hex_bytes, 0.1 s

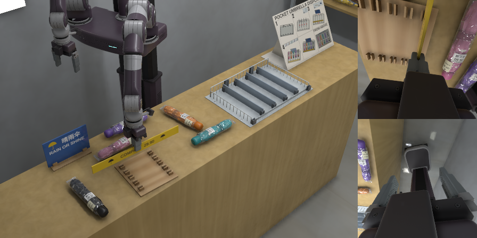R -503 1069 1682, 0 100 0, -88 0 48, 94. L -181 1242 1338, 1 100 -1, -59 1 80, 4. Base. Camera 2277, 0 63 77, 100 1 0

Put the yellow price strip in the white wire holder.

8008008008008008000006D57EA7A9800800800FFF800800800
